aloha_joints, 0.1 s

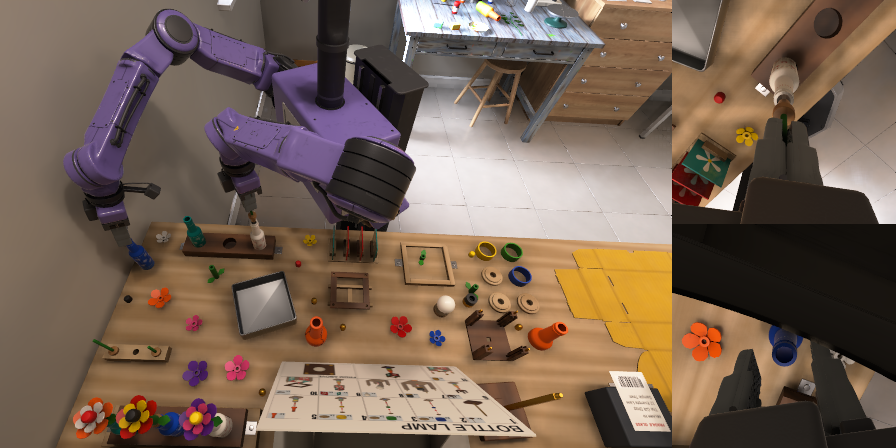R joints 126 6 47 77 -33 -72 70, 591 -33 156, 20 1 -98, 3 -100 0, 40. L joints 154 29 59 131 -19 -78 99, 298 65 215, 0 0 -100, 3 -100 0, 5. Torso joints 650. Base. Camera 386 578 833, -32 -48 -81, -87 49 5
[2.694, 0.506, 1.030, 2.290, -0.324, -1.363, 1.722, 0.05, 2.197, 0.110, 0.828, 1.344, -0.574, -1.256, 1.221, 0.42, 0.650, 0.000, 0.000, 0.000]

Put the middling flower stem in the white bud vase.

[2.682, 0.496, 1.020, 2.302, -0.355, -1.331, 1.722, 0.00, 2.163, 0.098, 0.806, 1.347, -0.609, -1.200, 1.215, 0.42, 0.650, 0.000, 0.000, 0.000]
